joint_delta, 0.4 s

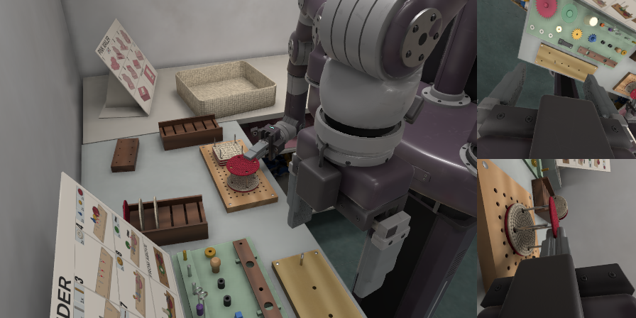R joints 114 79 62 35 -132 -88 -87, 161 -374 88, 95 31 -8, 8 2 100, 4. L joints 1 10 15 101 0 54 -1, 429 198 419, 0 0 -100, 0 -100 0, 94. Torso joints 866. Base. Camera 651 378 718, -42 -70 -58, -86 51 1

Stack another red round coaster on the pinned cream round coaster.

R501550474470501521505496
